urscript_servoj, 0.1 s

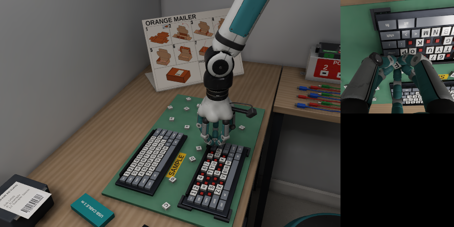R joints -27 55 100 0 25 -11, 520 237 59, 0 0 -100, 78 62 0, 17, tips 0 -16 147, 15 -5 146, 10 14 146, -10 14 146, -16 -5 146. Torso joints 865. Camera 269 909 625, 43 -71 -55, -87 -49 -4
servoj([-0.4763, 0.9604, 1.7496, -0.0057, 0.4330, -0.1905])
rq_move(227)
set_thumb([0.000, -0.016, 0.147])
set_index([0.015, -0.005, 0.146])
set_middle([0.010, 0.014, 0.146])
set_ring([-0.010, 0.014, 0.146])
set_little([-0.016, -0.005, 0.146])
set_torso([0.865])

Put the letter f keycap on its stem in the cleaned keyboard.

servoj([-0.6029, 0.9756, 1.7145, -0.0034, 0.4548, 0.2153])
rq_move(229)
set_thumb([0.000, -0.016, 0.146])
set_index([0.014, -0.005, 0.146])
set_middle([0.010, 0.013, 0.146])
set_little([-0.015, -0.006, 0.146])
